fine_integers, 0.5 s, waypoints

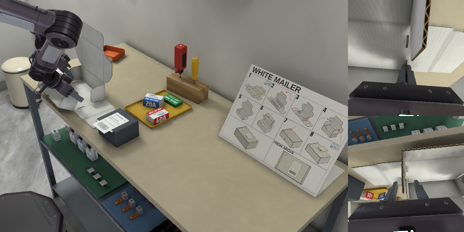R 418 -114 65, 62 -2 -79, 2 100 0, 44. L 492 112 37, 42 -1 -91, 2 100 0, 2. Base. Camera -86 -1375 886, 52 63 -58, 78 -63 1
41792,-11387,6547,278,24747,-142,4391,49176,11211,3655,234,27049,-48,243,0,0,0

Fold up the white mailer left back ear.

41751,-11349,2634,252,24575,-123,4392,49120,11267,3111,418,27217,-51,318,-52,-20,1
